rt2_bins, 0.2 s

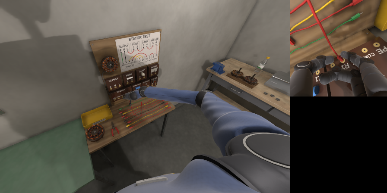R 925 -124 123, 69 12 -71, 21 91 36, 0, tips 0 -24 169, 15 15 178, -15 -25 119. Base. Head -20 45. Camera 133 -34 930, 66 -23 -72, -34 -94 0

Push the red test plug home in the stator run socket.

0 128 128 128 128 128 128 255 128 128 128 128 128 128 128 128 128 128 128 128 128 128
